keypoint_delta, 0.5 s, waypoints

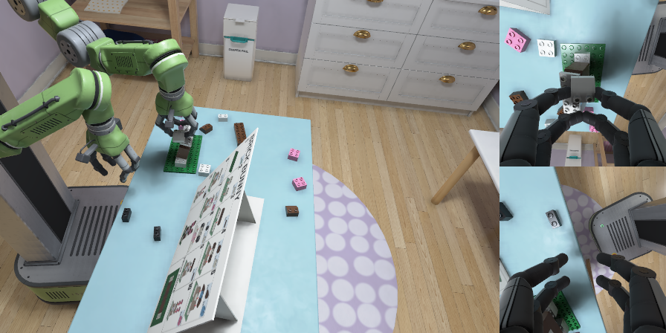R -297 688 571, 0 100 0, -94 0 34, 38, tips 18 -27 147, 18 27 146, -18 27 147, -18 -27 147. L -153 661 711, 1 98 20, -100 0 5, 25, tips 18 20 147, 18 -21 145, -18 -5 142, -18 6 142. Base. Camera 1498, 5 75 66, 100 -7 0

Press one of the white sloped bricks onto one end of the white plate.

R500500501504500497496500500t500500500i500501500m500501500r500500500 L500516500514499501483500502t500476490i500531487m500516491r500484491 B500500500
